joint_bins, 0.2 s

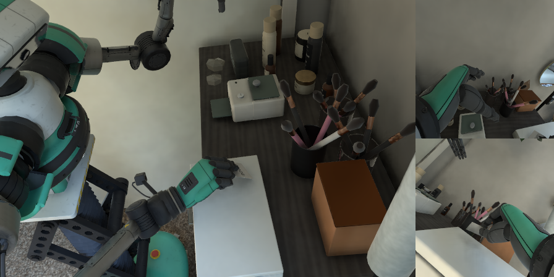R joints 100 76 -124 136 -49 -43 124, 469 -130 102, 77 36 -52, 46 25 85, 0, tips 16 44 123, 17 56 125, 7 44 65, -10 42 58, -22 41 52. L joints 62 27 -2 104 55 -91 53, 537 185 353, 28 -75 -60, -96 -19 -22, 96, tips 15 12 123, 21 -106 124, 4 -106 125, -13 -107 122, -28 -104 102. Torso joints 384. Camera 464 -636 756, -5 68 -73, 99 -3 -10

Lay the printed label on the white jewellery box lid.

121 129 128 118 110 133 144 0 128 129 128 128 127 128 128 129 127 128 129 128 128 128 128 128 128 128 128 128 128 128 255 128 128 128 128 128 128 128 128 128 128 128 128 128 128 128 128
